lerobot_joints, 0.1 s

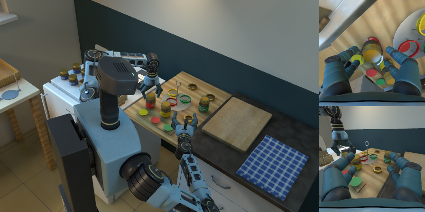R joints 45 30 -75 111 -28 -20 168, 481 121 164, 57 82 0, 82 -57 0, 75, tips 19 -45 131, 19 46 131, -19 46 131, -19 -46 131. L joints 115 74 -122 93 -84 81 1, 466 432 97, 0 0 -100, 96 -27 0, 59, tips 19 38 131, 19 -37 131, -19 -37 131, -19 38 131. Torso joints 706. Base. Camera -224 -750 1158, 41 65 -64, 86 -50 5
{"right_j1.pos": 44.7, "right_j2.pos": 30.1, "right_j3.pos": -75.1, "right_j4.pos": 111.4, "right_j5.pos": -28.3, "right_j6.pos": -19.6, "right_j7.pos": 168.1, "right_grip.pos": 67, "right_thumb_x.pos": 18.6, "right_thumb_y.pos": -45.2, "right_thumb_z.pos": 131.3, "right_index_x.pos": 18.6, "right_index_y.pos": 45.6, "right_index_z.pos": 131.3, "right_middle_x.pos": -18.6, "right_middle_y.pos": 45.6, "right_middle_z.pos": 131.3, "right_ring_x.pos": -18.6, "right_ring_y.pos": -45.6, "right_ring_z.pos": 131.3, "left_j1.pos": 114.5, "left_j2.pos": 73.6, "left_j3.pos": -122.2, "left_j4.pos": 93.0, "left_j5.pos": -83.6, "left_j6.pos": 81.2, "left_j7.pos": 1.2, "left_grip.pos": 53, "left_thumb_x.pos": 18.6, "left_thumb_y.pos": 37.6, "left_thumb_z.pos": 130.9, "left_index_x.pos": 18.6, "left_index_y.pos": -37.4, "left_index_z.pos": 131.3, "left_middle_x.pos": -18.6, "left_middle_y.pos": -37.4, "left_middle_z.pos": 131.3, "left_ring_x.pos": -18.6, "left_ring_y.pos": 37.9, "left_ring_z.pos": 130.9, "t1.pos": 706.1, "forward.pos": 0.0, "left.pos": 0.0, "turn_left.pos": 0.0}

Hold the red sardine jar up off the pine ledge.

{"right_j1.pos": 44.6, "right_j2.pos": 30.1, "right_j3.pos": -75.1, "right_j4.pos": 111.4, "right_j5.pos": -28.4, "right_j6.pos": -19.6, "right_j7.pos": 168.1, "right_grip.pos": 67, "right_thumb_x.pos": 18.6, "right_thumb_y.pos": -45.4, "right_thumb_z.pos": 131.3, "right_index_x.pos": 18.6, "right_index_y.pos": 46.1, "right_index_z.pos": 131.4, "right_middle_x.pos": -18.6, "right_middle_y.pos": 46.1, "right_middle_z.pos": 131.4, "right_ring_x.pos": -18.6, "right_ring_y.pos": -46.2, "right_ring_z.pos": 131.4, "left_j1.pos": 113.3, "left_j2.pos": 73.7, "left_j3.pos": -121.8, "left_j4.pos": 92.9, "left_j5.pos": -83.8, "left_j6.pos": 80.2, "left_j7.pos": 1.1, "left_grip.pos": 53, "left_thumb_x.pos": 18.6, "left_thumb_y.pos": 37.8, "left_thumb_z.pos": 131.0, "left_index_x.pos": 18.6, "left_index_y.pos": -38.5, "left_index_z.pos": 131.1, "left_middle_x.pos": -18.6, "left_middle_y.pos": -38.5, "left_middle_z.pos": 131.1, "left_ring_x.pos": -18.6, "left_ring_y.pos": 38.4, "left_ring_z.pos": 131.1, "t1.pos": 706.3, "forward.pos": -0.1, "left.pos": -0.1, "turn_left.pos": 0.0}
